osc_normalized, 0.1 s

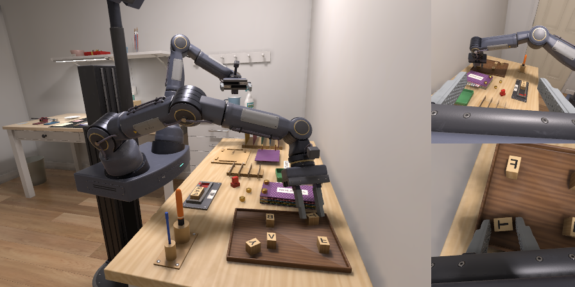R 726 -213 811, 25 -45 -86, -87 -49 0, 37. L 387 228 1102, 37 -92 -16, -93 -38 4, 110. Base. Camera 719 -820 1172, -37 88 -28, 93 38 -4

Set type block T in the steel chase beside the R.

[0.000, 0.000, 0.000, 0.000, 0.000, 0.000, 0.56, 0.000, 0.000, 0.000, 0.000, 0.000, 0.000, -1.00, 0.000, 0.000, 0.000]
